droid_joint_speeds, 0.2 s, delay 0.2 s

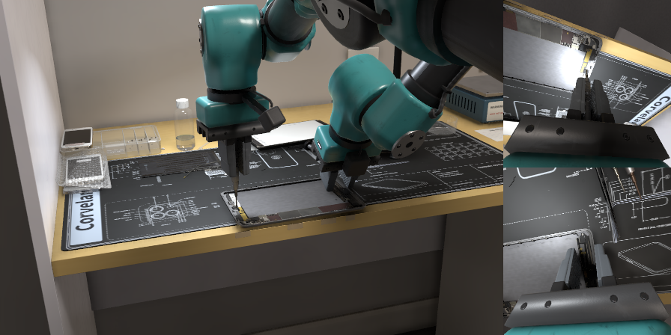R joints -7 64 88 -88 29 100, 809 -116 22, 45 -14 -88, -29 -96 0, 24. L joints -14 75 44 -21 67 -166, 829 64 80, 0 0 -100, 17 99 0, 10. Camera 123 465 393, 80 -48 -37, -53 -85 -4

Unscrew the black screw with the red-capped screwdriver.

[0.00, 0.00, 0.00, 0.00, 0.00, 0.00, 1.00, 0.00, 0.00, 0.00, 0.00, 0.00, 0.93, 1.00]
